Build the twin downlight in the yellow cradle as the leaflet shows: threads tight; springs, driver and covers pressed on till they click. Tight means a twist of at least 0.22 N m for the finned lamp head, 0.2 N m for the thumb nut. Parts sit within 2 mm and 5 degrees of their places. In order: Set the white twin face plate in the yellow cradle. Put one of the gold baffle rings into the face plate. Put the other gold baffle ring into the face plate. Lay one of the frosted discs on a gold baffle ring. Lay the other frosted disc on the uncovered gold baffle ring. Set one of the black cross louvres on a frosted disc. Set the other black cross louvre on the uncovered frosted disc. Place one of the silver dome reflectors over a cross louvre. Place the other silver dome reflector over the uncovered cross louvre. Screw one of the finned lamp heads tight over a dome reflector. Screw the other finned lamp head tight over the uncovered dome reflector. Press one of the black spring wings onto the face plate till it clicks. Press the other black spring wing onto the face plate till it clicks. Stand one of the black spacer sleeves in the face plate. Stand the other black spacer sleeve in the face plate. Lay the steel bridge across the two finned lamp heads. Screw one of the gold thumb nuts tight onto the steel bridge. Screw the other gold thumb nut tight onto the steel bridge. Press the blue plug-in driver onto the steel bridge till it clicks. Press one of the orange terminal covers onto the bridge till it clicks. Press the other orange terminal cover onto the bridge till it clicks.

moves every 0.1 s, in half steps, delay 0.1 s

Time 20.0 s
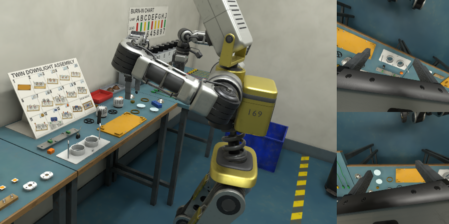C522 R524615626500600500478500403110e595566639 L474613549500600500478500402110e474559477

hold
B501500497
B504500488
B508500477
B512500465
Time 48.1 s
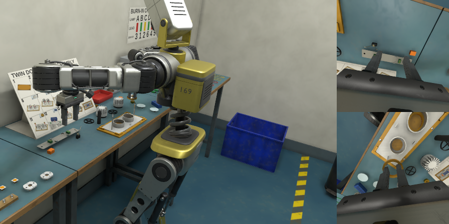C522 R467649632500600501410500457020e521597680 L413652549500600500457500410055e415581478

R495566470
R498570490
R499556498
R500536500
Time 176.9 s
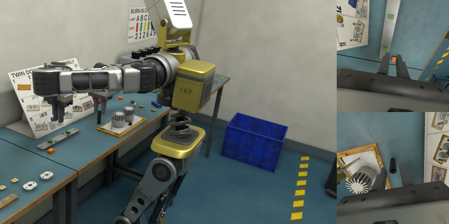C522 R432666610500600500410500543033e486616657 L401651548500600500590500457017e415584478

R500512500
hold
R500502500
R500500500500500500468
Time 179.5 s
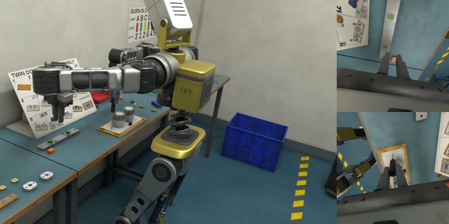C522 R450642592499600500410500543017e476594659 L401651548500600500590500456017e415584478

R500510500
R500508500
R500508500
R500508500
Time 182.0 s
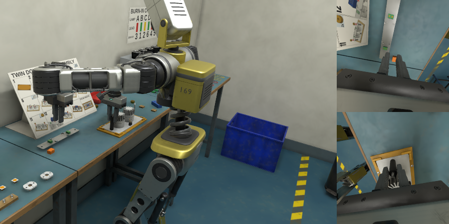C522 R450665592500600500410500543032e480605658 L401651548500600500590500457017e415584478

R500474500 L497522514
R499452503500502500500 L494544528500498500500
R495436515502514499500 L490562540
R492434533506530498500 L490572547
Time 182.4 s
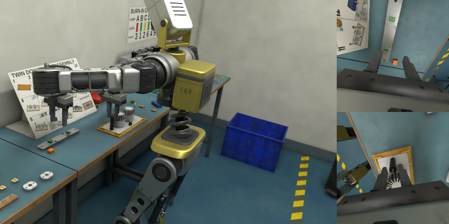C522 R450660592500600500410500544028e479603658 L400656551500600499590500457052e414586482

R486458557507556495500 L494564535
R481486578509578490500 L496548517
R478500586508588488500 L498524505503500501500
R478502586508590488504
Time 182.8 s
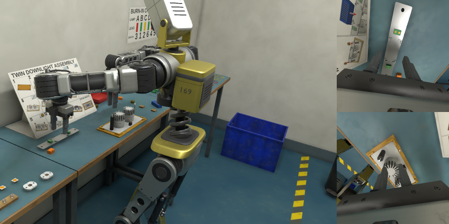C522 R447650603505600504434501575028e482598663 L399670558500600499590500457052e412593491

R479504588506588487500 L501500502
R478504586503588486500
R477504584500588485500
R477502582499588486500
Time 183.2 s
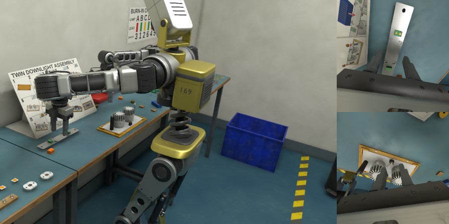C522 R443651620515599501488501599032e489598668 L399671558500600500590500457052e412593491

R476502580495590487500
R474502581493590488500
R474502581491588488500
R471502580490588491500
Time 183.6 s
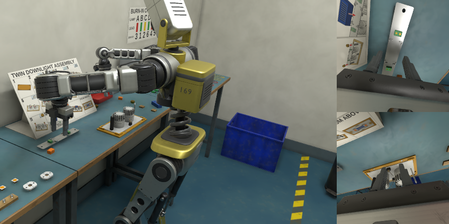C522 R437651640522596482560501580032e494598671 L399671558500600500590500457052e412593491

R469502579489588494500
R467502580489588494500
R464502577488588496500
R458504568487586499500
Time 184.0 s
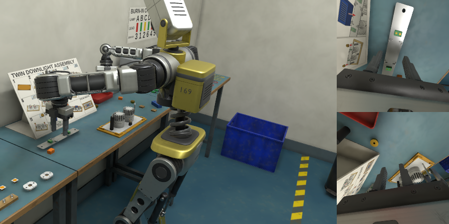C522 R430652658509592463597500524032e497598673 L399671558500600500590500457052e412593491

R448506553488582503500
R437510536493576503500
R425516512496564501500
R417518492499550503500
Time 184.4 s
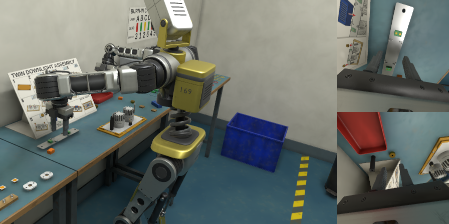C522 R419653670483588457593500463032e497600673 L399671558500600500590501457052e412593491

R418518478501540502500
R425516474503536501500
R444512477503526501500
R464508484500516500500
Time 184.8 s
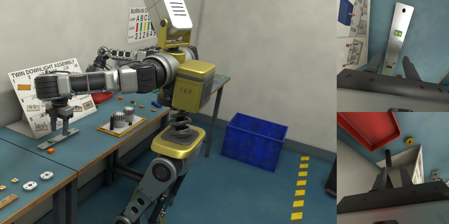C522 R402657667469588464575500434032e488602667 L398671558500600500590500457052e412593491

R483504494500508500500
hold
R500500500
hold
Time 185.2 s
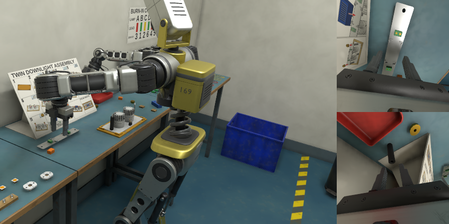C522 R397658665466588467570500428032e485602664 L399671558500600500590500457052e412593491

R502502499
R504506499
R504512500
R503520501
R500526500
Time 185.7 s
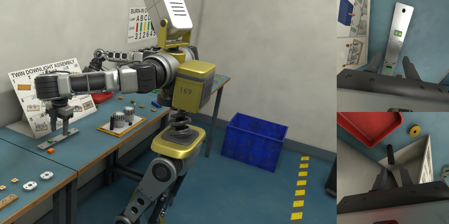C522 R398659665466588467570500428032e486602664 L399671558500600500590500457052e412593491

R500528500
R500526500
R500520500
R499514498
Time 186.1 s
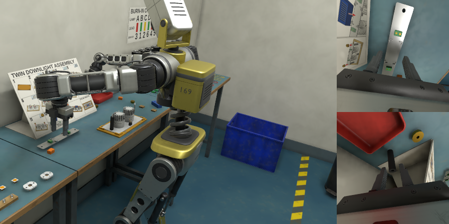C522 R398665665466588467570500428032e485605663 L399671558500600500590500457052e412593491

hold
hold
R501500502503500501468
hold
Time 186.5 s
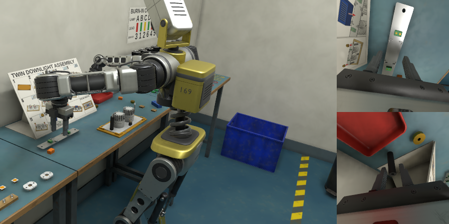C522 R398667665466588467570500428032e484606662 L399671558500600500590500457052e412593491

R500500500500500500500
hold
hold
hold
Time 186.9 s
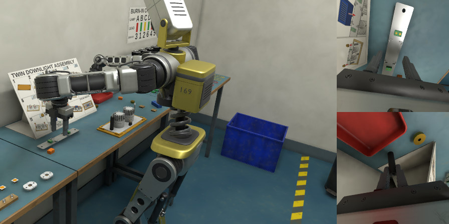C522 R398667665466588467570500428017e485606662 L399671558500600500590500457052e412593491

R502470499
R511440496
R540426486500492500500
R571434472499484498500
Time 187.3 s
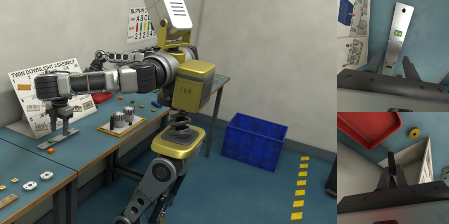C522 R400659664466588468570501429017e487603665 L398671558500600500590500457052e412593491

R595450463498480501500
R610468457498476501500e598482547
R615476455497476499500
R615476453499476498500
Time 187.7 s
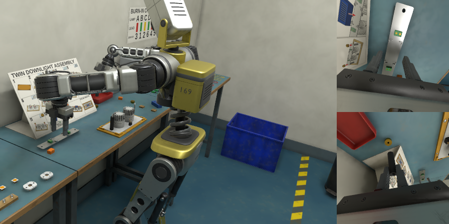C522 R418649657470588464579502439017e507599677 L399671558500600500590500457052e412593491

R615478453499476498500
R617478454499476498500
R617478454497474499500
R614478455497474499500
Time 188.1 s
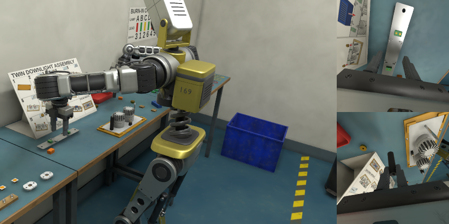C522 R446643646478588459589501455017e527595681 L399671558500600500590500457052e412593491

R608478457499476498500
R599482461499480498500
R573494471499484498500
R543506483499490498500
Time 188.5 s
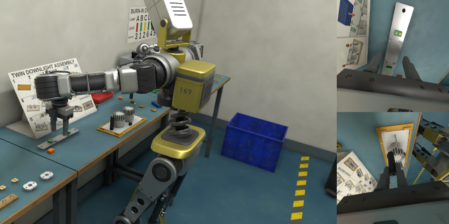C522 R468639637485588456595501470017e544588681 L399671558500600500590500457052e412593491

R519508493
hold
hold
hold
R499506498
